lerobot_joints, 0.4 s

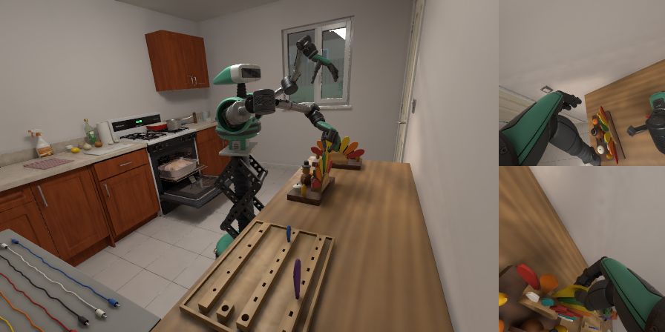R joints 116 46 -118 109 57 -96 73, 504 -284 1082, -14 -50 -86, 93 -37 6, 0, tips 15 38 124, 24 53 126, 6 54 125, -10 43 56, -22 42 51. L joints 115 3 -57 66 62 -112 54, 491 -40 1394, 0 0 -100, -100 0 0, 96, tips 15 12 123, 21 -106 124, 4 -106 125, -13 -107 122, -28 -104 102. Torso joints 330. Base. Camera 423 -1414 1402, -25 91 -33, 97 24 -8
{"right_j1.pos": 116.3, "right_j2.pos": 46.0, "right_j3.pos": -118.0, "right_j4.pos": 108.7, "right_j5.pos": 57.1, "right_j6.pos": -95.9, "right_j7.pos": 72.6, "right_grip.pos": 0, "right_thumb_x.pos": 14.7, "right_thumb_y.pos": 38.3, "right_thumb_z.pos": 124.3, "right_index_x.pos": 23.9, "right_index_y.pos": 52.7, "right_index_z.pos": 125.7, "right_middle_x.pos": 5.9, "right_middle_y.pos": 54.5, "right_middle_z.pos": 124.9, "right_ring_x.pos": -10.4, "right_ring_y.pos": 42.8, "right_ring_z.pos": 56.3, "right_little_x.pos": -22.2, "right_little_y.pos": 42.1, "right_little_z.pos": 51.1, "left_j1.pos": 115.3, "left_j2.pos": 2.6, "left_j3.pos": -57.3, "left_j4.pos": 66.0, "left_j5.pos": 62.2, "left_j6.pos": -111.6, "left_j7.pos": 53.8, "left_grip.pos": 100, "left_thumb_x.pos": 15.1, "left_thumb_y.pos": 12.0, "left_thumb_z.pos": 123.1, "left_index_x.pos": 21.1, "left_index_y.pos": -105.7, "left_index_z.pos": 124.2, "left_middle_x.pos": 4.0, "left_middle_y.pos": -106.2, "left_middle_z.pos": 125.3, "left_ring_x.pos": -12.5, "left_ring_y.pos": -106.9, "left_ring_z.pos": 121.6, "left_little_x.pos": -28.1, "left_little_y.pos": -104.4, "left_little_z.pos": 102.2, "t1.pos": 330.1, "forward.pos": 0.0, "left.pos": 0.0, "turn_left.pos": 0.0}

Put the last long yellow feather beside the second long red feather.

{"right_j1.pos": 115.5, "right_j2.pos": 46.4, "right_j3.pos": -118.4, "right_j4.pos": 108.9, "right_j5.pos": 56.1, "right_j6.pos": -95.2, "right_j7.pos": 73.1, "right_grip.pos": 0, "right_thumb_x.pos": 18.1, "right_thumb_y.pos": 64.0, "right_thumb_z.pos": 113.3, "right_index_x.pos": 20.0, "right_index_y.pos": 38.0, "right_index_z.pos": 118.9, "right_middle_x.pos": 5.4, "right_middle_y.pos": 42.8, "right_middle_z.pos": 119.2, "right_ring_x.pos": -10.7, "right_ring_y.pos": 42.2, "right_ring_z.pos": 55.8, "right_little_x.pos": -21.5, "right_little_y.pos": 41.3, "right_little_z.pos": 50.6, "left_j1.pos": 115.3, "left_j2.pos": 2.6, "left_j3.pos": -57.3, "left_j4.pos": 66.0, "left_j5.pos": 62.2, "left_j6.pos": -111.6, "left_j7.pos": 53.9, "left_grip.pos": 100, "left_thumb_x.pos": 15.1, "left_thumb_y.pos": 12.0, "left_thumb_z.pos": 123.1, "left_index_x.pos": 21.1, "left_index_y.pos": -105.7, "left_index_z.pos": 124.2, "left_middle_x.pos": 4.0, "left_middle_y.pos": -106.2, "left_middle_z.pos": 125.3, "left_ring_x.pos": -12.5, "left_ring_y.pos": -106.9, "left_ring_z.pos": 121.6, "left_little_x.pos": -28.1, "left_little_y.pos": -104.4, "left_little_z.pos": 102.2, "t1.pos": 330.1, "forward.pos": 0.0, "left.pos": 0.0, "turn_left.pos": 0.0}
